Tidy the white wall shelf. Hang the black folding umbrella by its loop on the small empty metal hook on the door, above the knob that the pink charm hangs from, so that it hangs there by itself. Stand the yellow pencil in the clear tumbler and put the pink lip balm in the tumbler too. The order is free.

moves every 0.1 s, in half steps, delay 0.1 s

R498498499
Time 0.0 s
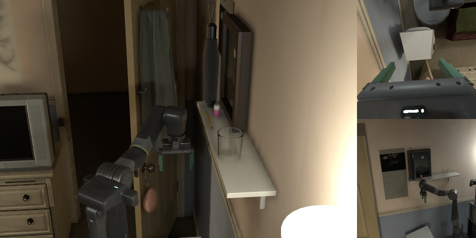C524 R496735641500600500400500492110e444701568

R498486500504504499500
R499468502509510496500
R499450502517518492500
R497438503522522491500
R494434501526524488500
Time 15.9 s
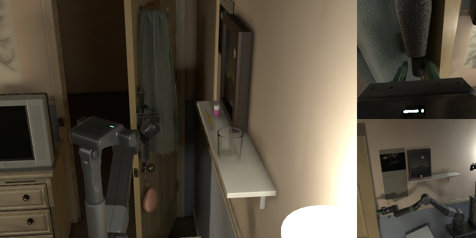C524 R456732785482500598402500482043e446703643

R522490427498502500500
R531478425495506503500
R539458423489514507500
R546444423483522508500
R547436421480526511500
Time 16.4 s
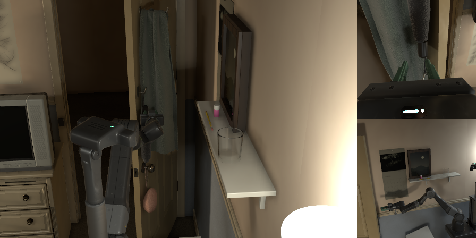C524 R465724766492506599400495492043e446684627

R547438421478526513500
R544440418478526513500
R544442416477528516500
R543444412477528516500
R545444411478530513500
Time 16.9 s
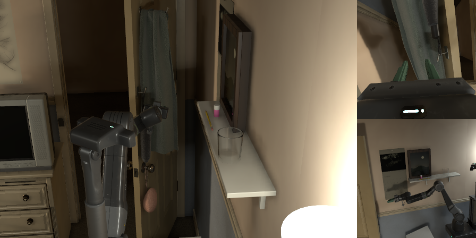C524 R477709744513526596403483518043e444668604

R547446411478530513500
R547444411478530513500
R545444411480528513500
R545444411480528511500
R545442411480528511500
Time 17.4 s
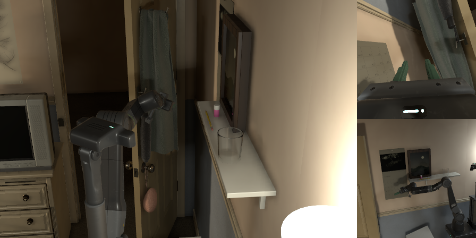C524 R489695721533545583414478546043e442660585

R543440412482528510500
R541440412482528510500
R540438410482526510500
R538440409484526510500
R535442405484526510500
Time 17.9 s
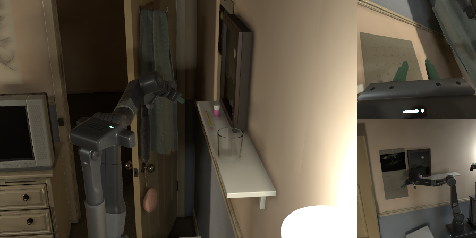C524 R500680697546561565430479568043e441657574

R533444404482528510500
R533448404482528512500
R535450403482528512500
R538454401482526512500
R540458400482528512500
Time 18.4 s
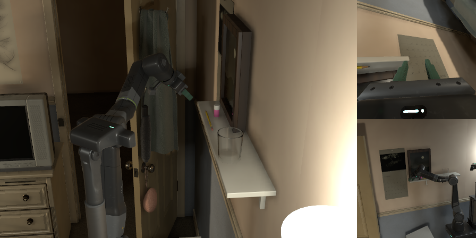C524 R510667672551574543451485586043e442657570

R546462401480528513500
R551468404478530513500
R556474407479530515500
R556480409481528515500
R549488422484522512500
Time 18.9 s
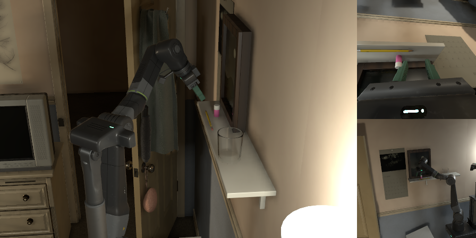C524 R523659646548586516476496597043e448658575

R540496445488516509500
R526502469493510506500
R511502487
hold
R498498499
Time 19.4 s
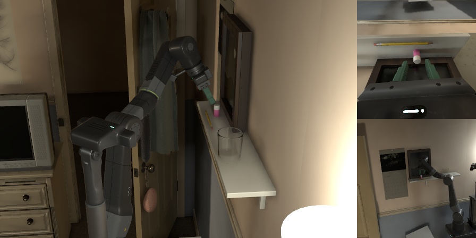C524 R529659638545589508484500599043e452659578

hold
hold
hold
R498500500
hold
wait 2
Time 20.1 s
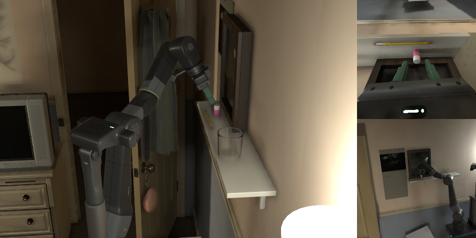C524 R529659639545589508484500599043e452659579

R508508500498500509497
R519520502497500515495
R526534506497500515500
R521538503498500511500
R515534501
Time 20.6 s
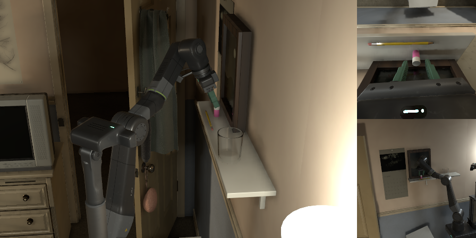C524 R534666640536593506484500599038e457661583

R508526498
R501514498500500500500
hold
hold
R496498499500500500462
hold
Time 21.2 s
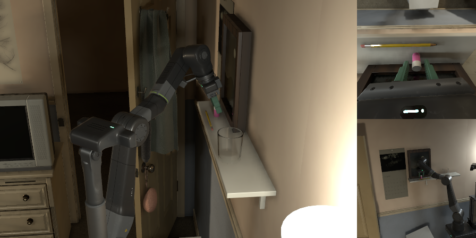C524 R536669640535593506484500599038e457661582

hold
R498498499
hold
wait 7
R497474503503500495500
R493448506508498490500
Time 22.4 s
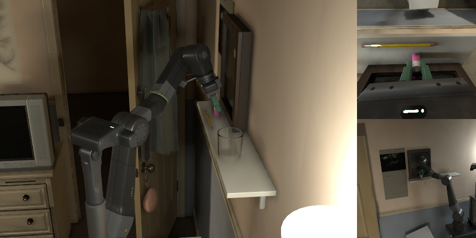C524 R536669640535593506484500599021e458661583

R475430491509500488500
R456426471507502486500
R440436446505502485500
R432458430501504487500
R431478418498506492500
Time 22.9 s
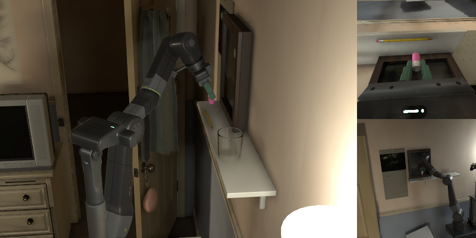C524 R526652633547588511484496599021e448657572

R436492412496506493500
R451498405497504495500
R465500397497504495500
R489498394497506497500
R509492397498506499500
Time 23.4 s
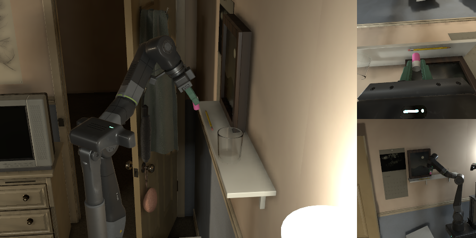C524 R513651608553585507488500599021e434656548

R530480402
R544472409498504500500
R553466413
R558466416500502498500
R558468414
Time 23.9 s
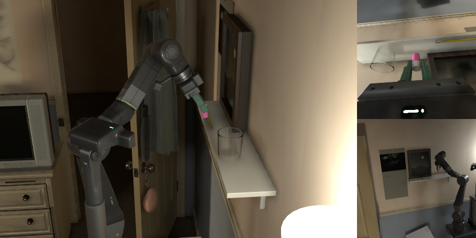C524 R523644583552585505491500600021e432656550

R553474411499502496500
R551484410
R546496415497500497500
R536506434498500499500
R524510455
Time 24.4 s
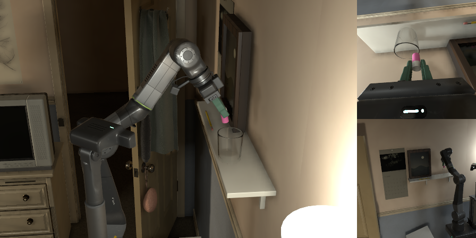C524 R537641560554584505492500600021e439655554

R511508479500502500500
hold
hold
hold
hold
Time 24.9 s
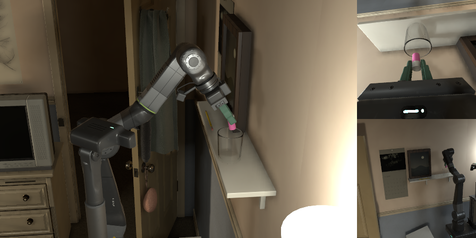C524 R539642556554584504493500600021e439655554

hold
R499500504
hold
R499500504
hold
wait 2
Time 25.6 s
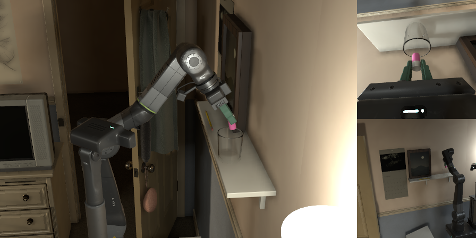C524 R539642556554584504493500600021e440655554

R500520502499500506500
R503542505499500513500
R506556507498500517500
R506558507498500519500
R503558505500500516500
R503554503499500513500
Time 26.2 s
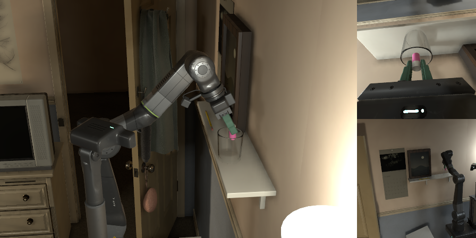C524 R541655557543590503493500600021e441655555

R499544502498500509500
R498536500500500508500
R498528500
R498522500499500502510
R496512501499500502506
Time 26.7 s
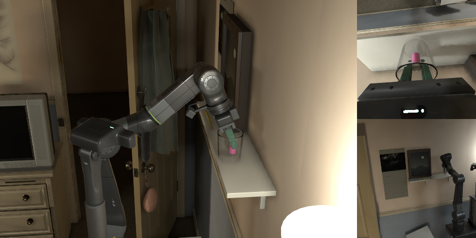C524 R542665558536593503493500600021e439655554

hold
hold
hold
hold
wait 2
R496474501501500494500
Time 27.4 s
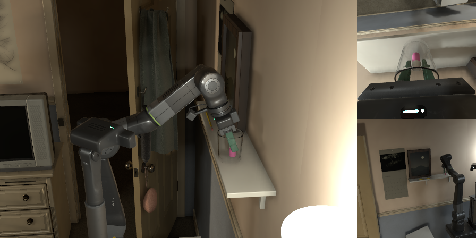C524 R542666558535594503493500600027e440655554

R496444501502500489500
R492420502502500481500
R491410504502498473500
R484416512500490475500
R481434523498482484500
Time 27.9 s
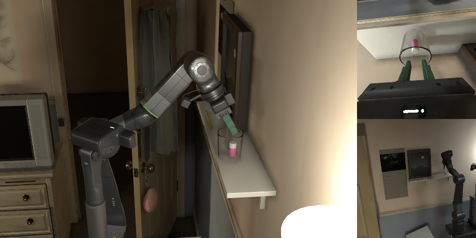C524 R540647558551586505490500599027e439655554

R486466538498472492500
R491496549496466499500
R490512554494462501500
R488518554496462501500
R488520552496462501500
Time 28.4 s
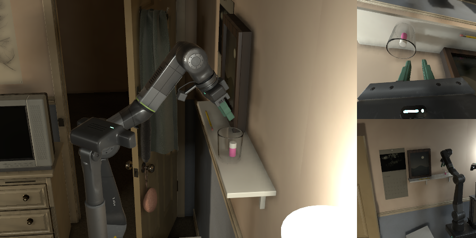C524 R537645571549585517460504592027e438655554

R486520553496462501500
R486520553496462501500
R483520551496462501500
R483520551496460501500
R481520552496460501497
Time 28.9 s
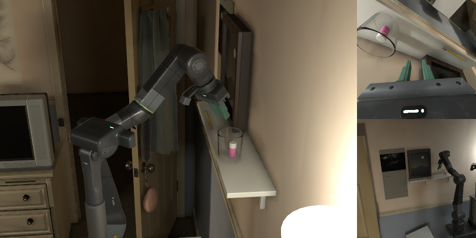C524 R534650584540587530431507572027e437655554

R481520552496462499500
R483518551496462499500
R483518549496462501500
R485518549496462501500
R485520549498462500500
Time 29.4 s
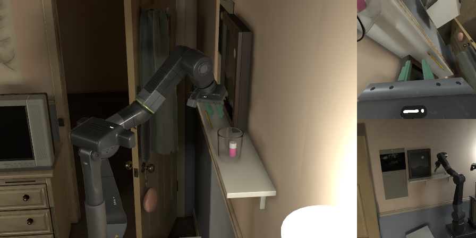C524 R530656597528588538410510543027e439655554

R487520548498462500500
R488518546496462501500
R488518546496462501500
R488520546498462500500
R487518542500464500500
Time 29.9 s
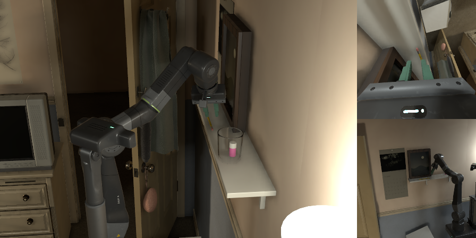C524 R527661610513589543401510509024e444656557

R489514533500472500500
R491508523500480500500
R495504512500490500500
hold
hold
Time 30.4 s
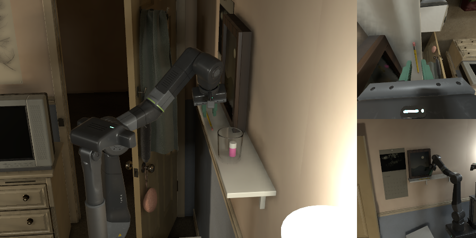C524 R526663615506589544401510493024e446656559

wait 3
R498498499
hold
hold
R496500499
hold
R498502500500500498497
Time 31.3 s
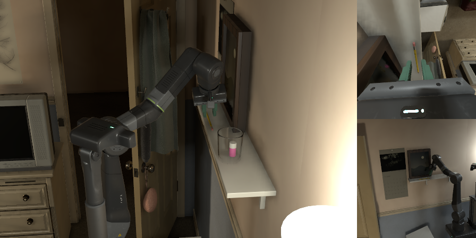C524 R526663615506589544401510493024e446656559

R500518502495500497500
R501534506491498498500
R502540508491500498500
R502538508493500497500
R499530506495500497500
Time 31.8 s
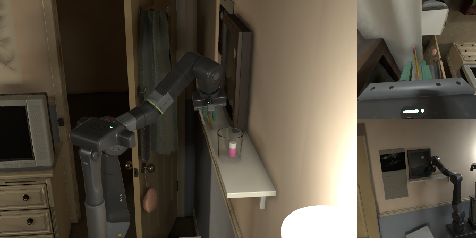C524 R527670616507591540401511492021e444656559

R499522506
hold
hold
R498500500500500500479
hold
hold
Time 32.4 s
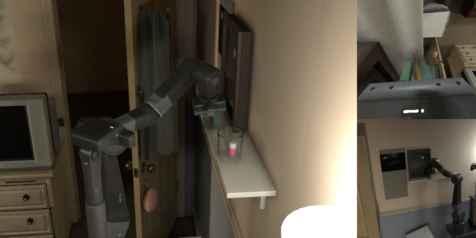C524 R527674617508592538401512492021e444656558

hold
hold
hold
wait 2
R495476495497500497500
R492454483494498491500
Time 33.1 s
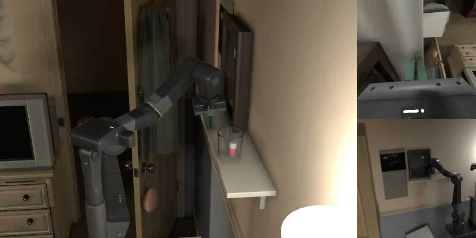C524 R527673617509592538401513492006e444656559

R495442462488496484500
R500444440482494477500
R506452429477494473500
R505460425473494473500
R507464426471494474500
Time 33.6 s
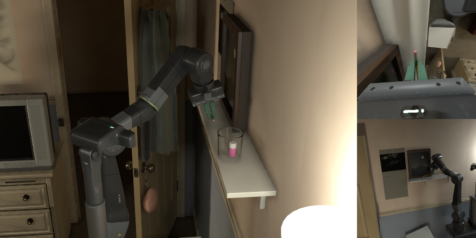C524 R528659602526594523406530483006e442655557

R509462426471494474500
R509456426471494474500
R511448423471494474500
R513440425472494476500
R515434425472494476500
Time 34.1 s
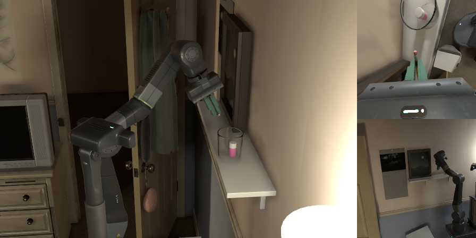C524 R531646582546589502416544468006e440655555

R517430424470494476500
R515424423470494476500
R512424421468494479500
R511426417467496481500
R509438418464498486500
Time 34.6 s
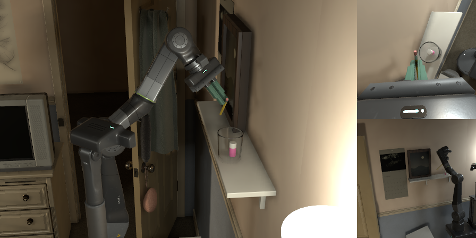C524 R534627560563576482428548450006e445656558

R508448420463498490500
R508464428464498496500
R508476437465500500500
R505488452472500503500
R505496468481500505500
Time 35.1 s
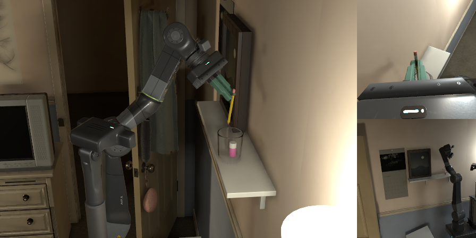C524 R537618542565565461430532437006e449656559

R501498485490500502500
hold
hold
hold
hold
R498500500
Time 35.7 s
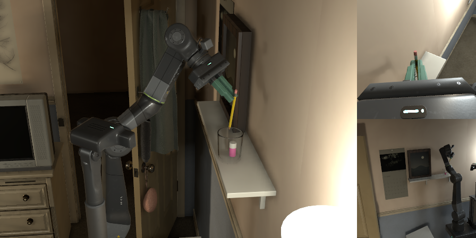C524 R537618540564564459429529435006e449656558

R499510504
R498530511502500500500
R496548517
R493562522504500501500
R493568524506500501500
R496562517508498500500
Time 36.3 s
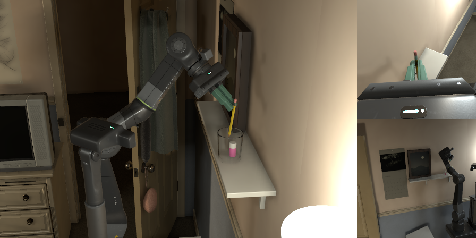C524 R537630544564565460429530436006e435655553

R496552511508498500500
R499542504509500502500
R499534502509500502500
R498528500508500500500
R496520499506500501500
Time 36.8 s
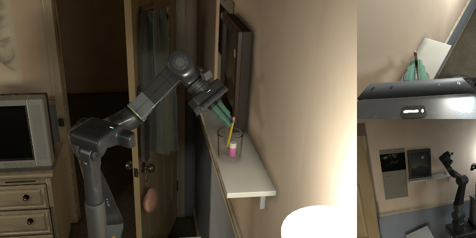C524 R537642546564569465429534438006e427656550

hold
R499502502
hold
hold
hold
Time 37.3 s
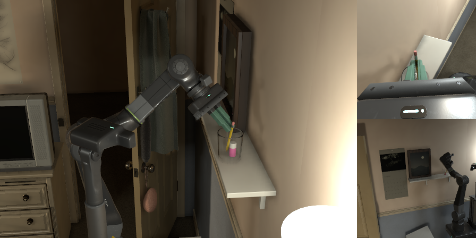C524 R537644545564569466429535439006e427656549

R498498500500500500514
hold
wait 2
R499500502
hold
R497496503
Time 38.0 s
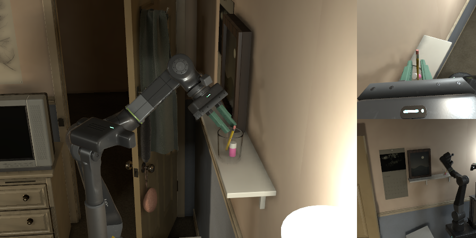C524 R537644545564569466429535439020e427656549

R487482507
R477464516500500500517
R464450531
R455442546500500500533
R451440553
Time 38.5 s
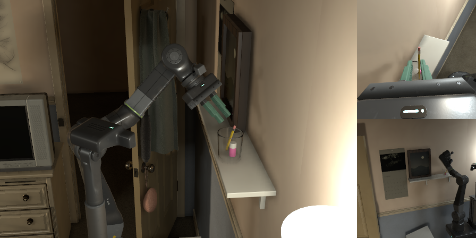C524 R530634551564569466429535439020e430656550

R454444550500500500540
R465458541
R474470529
R485484514
hold
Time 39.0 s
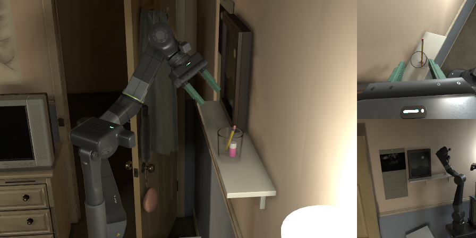C524 R522624561564569466429535439060e437655553

hold
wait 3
R499500502
R500500502
hold
hold
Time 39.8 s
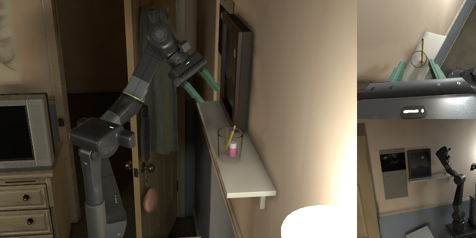C524 R522624561564569466429535439060e437655553

hold
hold
hold
hold
hold
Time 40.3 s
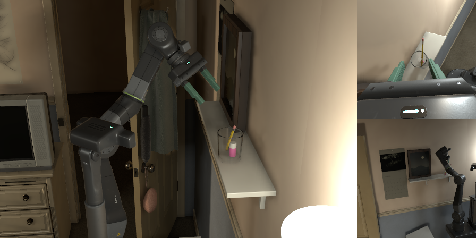C524 R522624561564569466429535439060e437655553

hold
hold
hold
hold
hold
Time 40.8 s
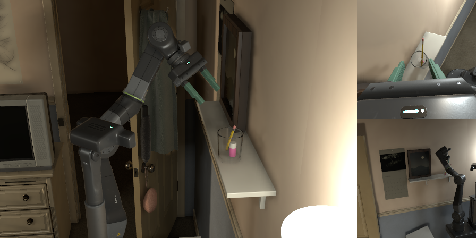C524 R522624561564569466429535439060e437655553

done
